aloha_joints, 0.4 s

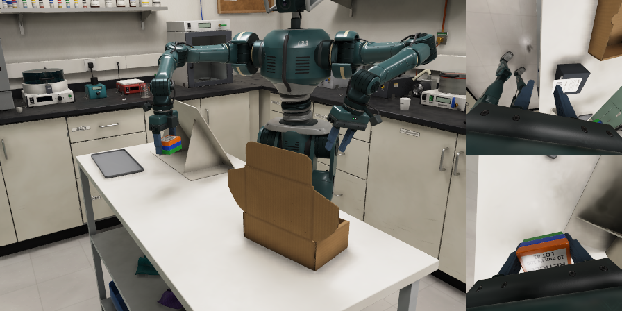R joints 95 36 -114 66 -77 74 -63, 577 -280 138, -1 0 -100, -100 -1 1, 75. L joints 104 57 -116 88 -63 67 -112, 499 288 182, 0 -34 -94, 72 -65 24, 40. Torso joints 486. Base. Camera 1673 539 555, -84 -43 -32, -45 89 -3
[1.817, 0.996, -2.028, 1.536, -1.095, 1.175, -1.947, 0.37, 1.666, 0.620, -1.983, 1.147, -1.346, 1.288, -1.107, 0.68, 0.486, 0.000, 0.000, 0.000]

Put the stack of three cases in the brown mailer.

[1.818, 0.997, -2.028, 1.538, -1.096, 1.174, -1.946, 0.37, 1.668, 0.622, -1.983, 1.149, -1.346, 1.288, -1.106, 0.63, 0.486, 0.007, 0.015, -0.012]
